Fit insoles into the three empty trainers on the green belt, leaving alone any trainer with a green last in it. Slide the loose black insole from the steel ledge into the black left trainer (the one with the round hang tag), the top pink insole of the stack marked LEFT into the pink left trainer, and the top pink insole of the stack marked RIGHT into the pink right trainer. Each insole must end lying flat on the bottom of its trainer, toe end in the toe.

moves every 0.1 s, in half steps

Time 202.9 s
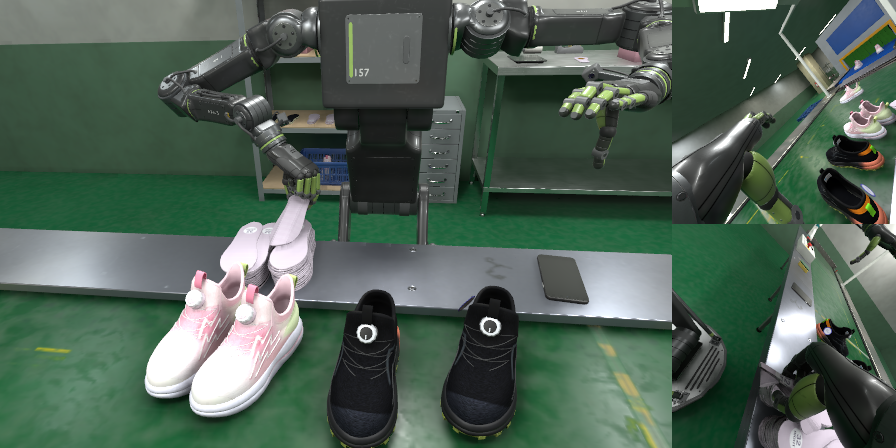C527 R475604477497599490593500464005t516532622i516560623m506543569r490540561l479540555e398554538 L585553408449577462562563546096t515536606i521370607m504370608r487369604l469376584e656520502

R500474496t500508498i500493498m500500497l500500498
R502466485t501506499i501494499m500500497r500501497l500501498
R509468469500502500500t501507499i501494499m500500497l500501498
R520472457500504500500i501494499m500501498l500501498
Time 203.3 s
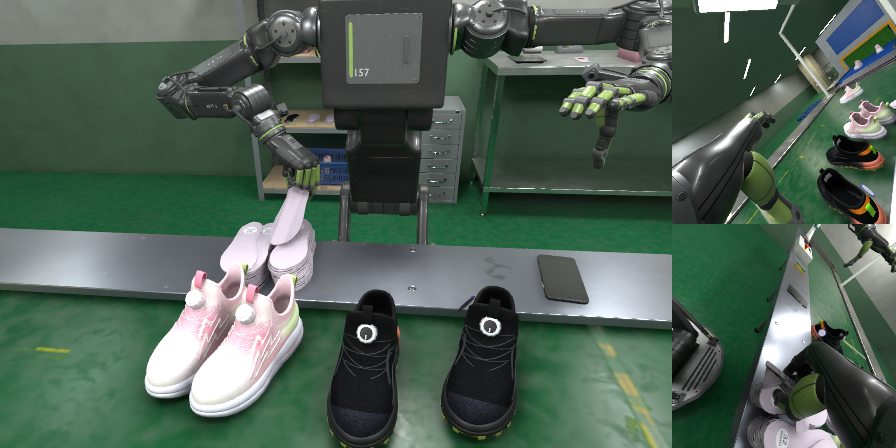C527 R476598473496599490593500463001t516534622i517557623m507544565r490541558l478541553e399556534 L585553408449577462562563546096t515536606i521370607m504370608r487369604l469376584e656520502

R524476452500506500500t500507498i500494498m500501498r499501499
R525476449500506500500t500507498i501494498l500501499
R525476449500506500500t500506499m500501499r499501499
R524476452498506501500t500504499i500496499r500501499
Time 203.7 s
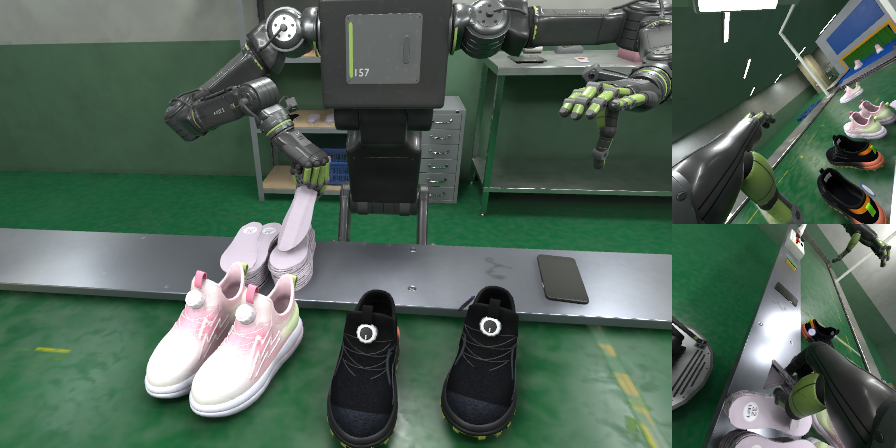C527 R482593462496600491591500459000t516536622i517556623m507545563r490542556l478542551e406567521 L585554408449577462562563546096t515536606i521370607m504370608r487369604l469376584e656520502

R524474452498504501500i500496499
R522476453500504500500t500504499
R514484470i500496499
Rt500503500
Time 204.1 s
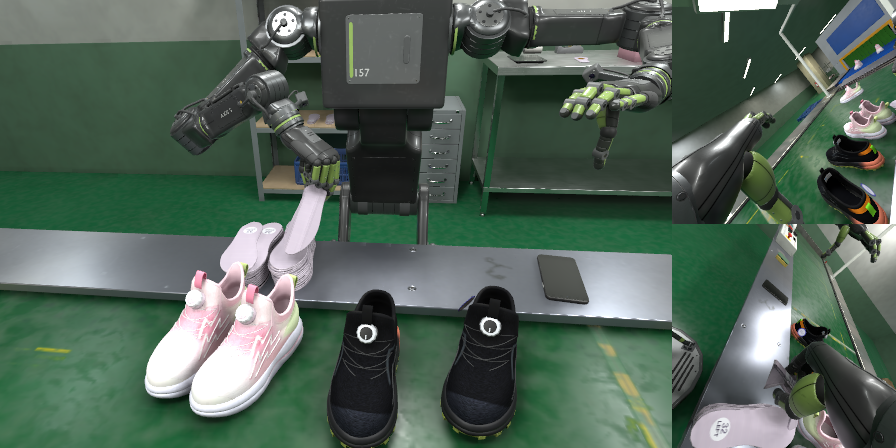C527 R486589453495599491590500457001t516535623i516557624m507545562r490543556l478542551e412570508 L585554408449577462562563546096t515536606i521370607m504370608r487369604l469376584e656520502

R499496503i500497500
hold
Rt501504499
Rt501503499i501497499m500499501r500500501
